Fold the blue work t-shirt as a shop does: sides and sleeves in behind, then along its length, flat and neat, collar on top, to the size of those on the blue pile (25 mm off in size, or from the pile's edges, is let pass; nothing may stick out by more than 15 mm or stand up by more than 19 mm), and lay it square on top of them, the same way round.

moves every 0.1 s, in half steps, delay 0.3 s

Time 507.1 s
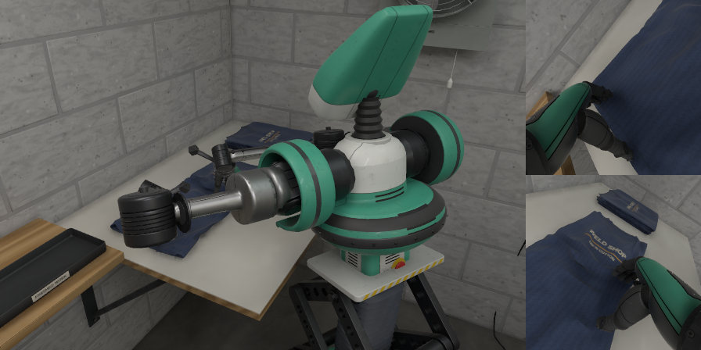C528 R468675553479597512536497593080t515499624i521594625m504594625r488595621l473591608e552626539 L418683503499600502564502423096t515510624i521396625m504396625r487395622l472399604e450603405

L503500512500486500500
L503500510498486500500
L505500510498484500500
L504500508500484500500
L502500508500486500500
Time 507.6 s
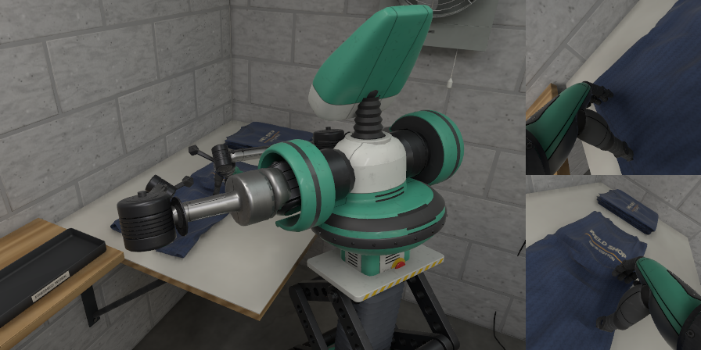C528 R467675553479597512536497593080t515499624i521594625m504594625r488595621l473591608e552626539 L419682506498600502574502433096t515510624i521396625m504396625r487395622l472399604e448607408

L502506506500490500500
L502512504500494500500
L502514500500496500500
L500510500500496500500
hold
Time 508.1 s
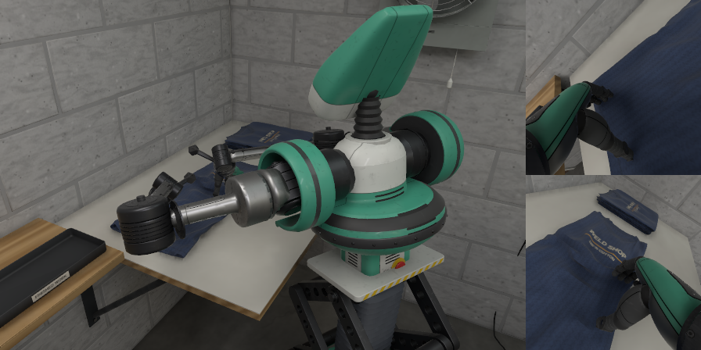C528 R468675553479597512536497593080t515499624i521594625m504594625r488595621l473591608e552626539 L419683508498600501582502442096t515510624i521396625m504396625r487395622l472399604e447611411

hold
hold
L502502500
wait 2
L500502500
hold
Lm500500501
hold
L500502498
L500502496t501499500
